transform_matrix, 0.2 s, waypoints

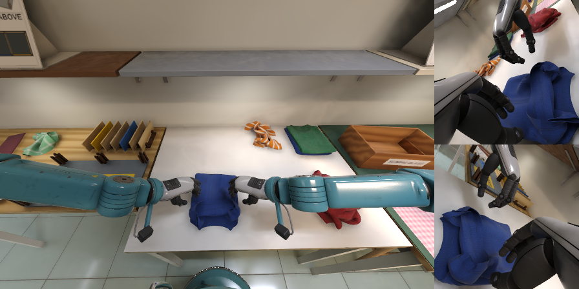R 368 -81 870, 10 13 -99, 60 78 16, 27, tips 15 26 124, 21 68 125, 4 68 125. L 368 86 870, 10 -13 -99, -59 79 -16, 27, tips 15 -26 124, 21 -68 126, 4 -67 125. Base. Head -1 46. Camera 158 -2 1339, 70 -1 -72, -2 -100 0
right matrix: -0.794 0.600 0.099 0.368 0.608 0.784 0.126 -0.081 -0.002 0.160 -0.987 0.870; gripper: 0.027; thumb: 0.015 0.026 0.124; index: 0.021 0.068 0.125; middle: 0.004 0.068 0.125
left matrix: -0.800 -0.591 0.100 0.368 -0.599 0.790 -0.129 0.086 -0.003 -0.163 -0.987 0.870; gripper: 0.027; thumb: 0.015 -0.026 0.124; index: 0.021 -0.068 0.126; middle: 0.004 -0.067 0.125
base: 0.000 0.000 0.000
head: -0.017 0.800

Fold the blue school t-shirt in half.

right matrix: -0.871 0.487 0.066 0.366 0.491 0.865 0.103 -0.076 -0.006 0.122 -0.993 0.869; middle: 0.004 0.068 0.126
left matrix: -0.876 -0.478 0.058 0.364 -0.482 0.870 -0.105 0.081 -0.001 -0.120 -0.993 0.868; index: 0.021 -0.068 0.125; middle: 0.005 -0.067 0.125
